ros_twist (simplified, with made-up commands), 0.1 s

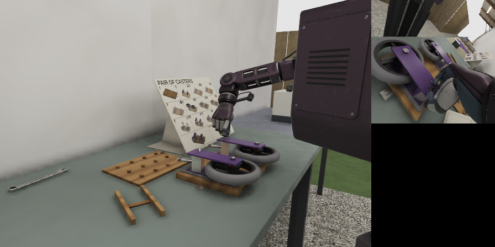R 499 -45 80, 0 0 -100, -71 71 0, 10, tips 14 23 91, 14 56 91, 5 36 62, -8 34 56, -18 33 50. Base. Camera -223 436 307, 89 -41 -21, -41 -91 1

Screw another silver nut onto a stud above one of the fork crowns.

twist: {linear: {x: 0.000, y: 0.000, z: 0.000}, angular: {x: 0.00, y: 0.00, z: 0.00}}
gripper: {position: 0.009}
thumb: {thumb_x: 0.000, thumb_y: 0.033, thumb_z: -0.001}
index: {index_x: 0.003, index_y: -0.024, index_z: 0.001}
middle: {middle_x: 0.000, middle_y: 0.000, middle_z: 0.000}
ring: {ring_x: 0.000, ring_y: 0.000, ring_z: 0.000}
little: {little_x: 0.000, little_y: 0.000, little_z: 0.000}
cmd_vel: {linear: {x: 0.000, y: 0.000}, angular: {z: 0.00}}
